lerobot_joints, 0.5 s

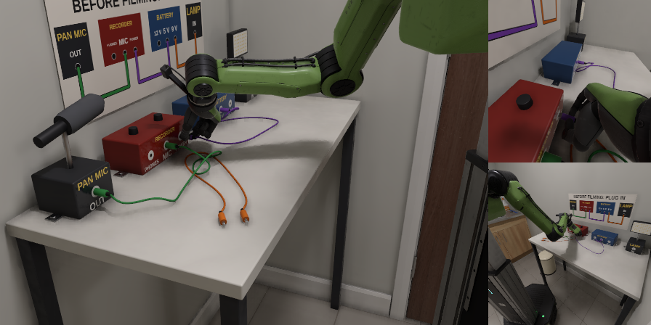R joints 0 36 97 -96 134, 424 -483 26, 43 -11 -90, -54 -83 -16, 0, tips 19 37 106, 18 58 108, 7 45 63, -10 43 56. Torso joints 788. Base. Camera 410 535 419, -11 -91 -41, -99 13 -2
{"j1.pos": 0.3, "j2.pos": 35.9, "j3.pos": 96.8, "j4.pos": -96.1, "j5.pos": 133.5, "grip.pos": 0, "thumb_x.pos": 18.8, "thumb_y.pos": 37.2, "thumb_z.pos": 105.8, "index_x.pos": 18.5, "index_y.pos": 58.1, "index_z.pos": 107.7, "middle_x.pos": 6.6, "middle_y.pos": 44.8, "middle_z.pos": 62.8, "ring_x.pos": -10.0, "ring_y.pos": 42.8, "ring_z.pos": 55.8, "t1.pos": 788.3, "forward.pos": 0.0, "left.pos": 0.0, "turn_left.pos": 0.0}

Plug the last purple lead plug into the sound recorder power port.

{"j1.pos": 2.1, "j2.pos": 35.5, "j3.pos": 94.7, "j4.pos": -95.8, "j5.pos": 132.8, "grip.pos": 0, "thumb_x.pos": 20.3, "thumb_y.pos": 52.3, "thumb_z.pos": 96.7, "index_x.pos": 21.3, "index_y.pos": 43.1, "index_z.pos": 97.6, "middle_x.pos": 6.6, "middle_y.pos": 44.7, "middle_z.pos": 63.2, "ring_x.pos": -10.0, "ring_y.pos": 42.8, "ring_z.pos": 55.7, "t1.pos": 788.3, "forward.pos": 0.1, "left.pos": 0.0, "turn_left.pos": 0.0}
